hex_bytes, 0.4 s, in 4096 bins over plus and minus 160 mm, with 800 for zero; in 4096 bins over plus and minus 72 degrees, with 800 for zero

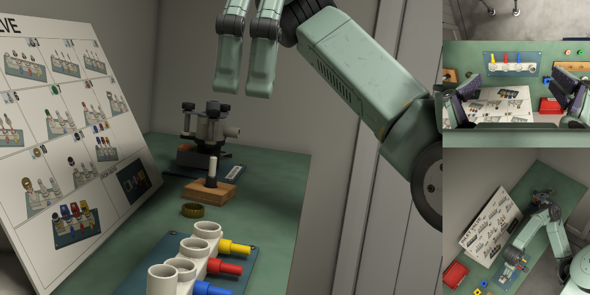R 34 40 445, 0 100 0, -22 0 -98, 120. Base. Camera 261, 2 21 98, 99 -10 0

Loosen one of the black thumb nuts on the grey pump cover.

7414548248027FE977556800800800
